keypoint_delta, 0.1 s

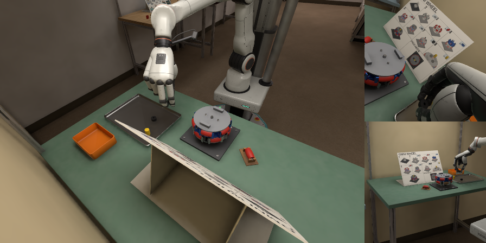R -71 434 566, 1 100 0, -15 0 -99, 13, tips 23 52 175, 34 86 177, 9 86 177, -15 61 79, -31 59 72. Camera 555, -4 71 71, 100 5 0

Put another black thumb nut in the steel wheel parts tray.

R482542512498500488496500514t499513495i499493498m500493497r500500500l501500500
